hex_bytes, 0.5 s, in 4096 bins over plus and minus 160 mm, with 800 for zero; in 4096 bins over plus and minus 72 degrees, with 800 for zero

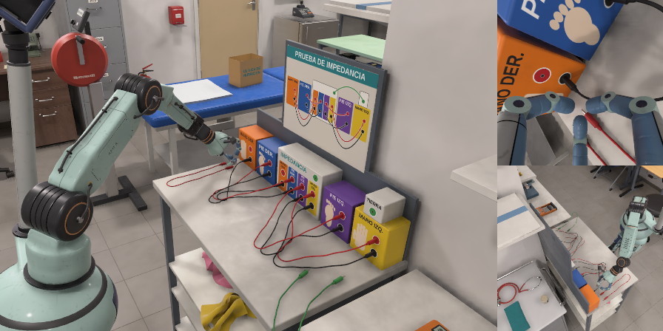R -44 753 1495, 62 71 34, -61 70 -37, 17, tips 0 -16 133, 14 8 133, -14 8 132. Camera 1677, 0 47 88, 100 -1 0

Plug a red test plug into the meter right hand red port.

67F9D87956C0815846F3F80083F8007BC7CD7FA82E7DE804
